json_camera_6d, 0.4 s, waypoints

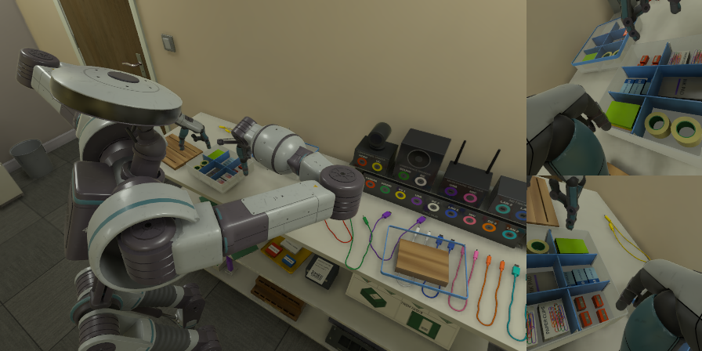R -75 -50 1370, 5 79 61, -3 -61 79, 57, tips 21 5 153, 21 111 155, 9 55 93. L -322 -138 1523, -2 76 65, -99 8 -12, 72, tips 21 5 153, 21 -120 155, 9 -54 93. Base. Camera 943, -5 -76 -65
{"right": {"position": [-0.075, -0.050, 1.370], "rotation": [-0.998, 0.060, 0.006, -0.032, -0.606, 0.795], "gripper": 0.057, "thumb": [0.021, 0.005, 0.153], "index": [0.021, 0.111, 0.155], "middle": [0.009, 0.055, 0.093]}, "left": {"position": [-0.322, -0.138, 1.523], "rotation": [0.140, 0.642, -0.754, -0.990, 0.076, -0.120], "gripper": 0.072, "thumb": [0.021, 0.005, 0.153], "index": [0.021, -0.120, 0.155], "middle": [0.009, -0.054, 0.093]}, "base": [0.000, 0.000, 0.000]}

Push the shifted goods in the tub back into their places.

{"right": {"position": [-0.073, -0.037, 1.381], "rotation": [-0.998, 0.062, -0.006, -0.042, -0.605, 0.795], "gripper": 0.057, "thumb": [0.022, 0.006, 0.153], "index": [0.021, 0.110, 0.155], "middle": [0.009, 0.055, 0.093]}, "left": {"position": [-0.323, -0.135, 1.526], "rotation": [0.139, 0.632, -0.762, -0.990, 0.057, -0.133], "gripper": 0.071, "thumb": [0.021, 0.005, 0.153], "index": [0.022, -0.120, 0.155], "middle": [0.009, -0.054, 0.093]}, "base": [0.000, 0.000, 0.000]}
